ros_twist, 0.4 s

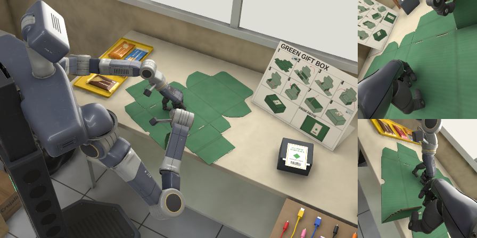R 448 -98 67, 6 10 -99, 52 85 12, 20, tips 17 23 107, 17 71 107, 6 43 74, -10 40 66, -22 39 59. L 546 46 -6, 1 -1 -100, -62 78 -1, 11, tips 16 -28 102, 18 -64 103, 6 -43 73, -10 -41 65, -21 -40 58. Base. Camera -227 -1014 1263, 43 56 -71, 81 -59 2

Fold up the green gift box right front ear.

right_twist: {linear: {x: -0.005, y: 0.078, z: -0.041}, angular: {x: 0.23, y: -0.15, z: 0.00}}
right_gripper: {position: 0.020}
right_thumb: {thumb_x: 0.000, thumb_y: 0.000, thumb_z: 0.000}
right_index: {index_x: 0.000, index_y: 0.000, index_z: 0.000}
right_middle: {middle_x: 0.000, middle_y: 0.000, middle_z: 0.000}
right_ring: {ring_x: 0.000, ring_y: 0.000, ring_z: 0.000}
right_little: {little_x: 0.000, little_y: 0.000, little_z: 0.000}
left_twist: {linear: {x: 0.000, y: 0.000, z: 0.000}, angular: {x: 0.00, y: 0.00, z: 0.00}}
left_gripper: {position: 0.019}
left_thumb: {thumb_x: 0.000, thumb_y: 0.000, thumb_z: 0.000}
left_index: {index_x: 0.000, index_y: 0.000, index_z: 0.000}
left_middle: {middle_x: 0.000, middle_y: 0.000, middle_z: 0.000}
left_ring: {ring_x: 0.000, ring_y: 0.000, ring_z: 0.000}
left_little: {little_x: 0.000, little_y: 0.000, little_z: 0.000}
cmd_vel: {linear: {x: 0.000, y: 0.000}, angular: {z: 0.000}}
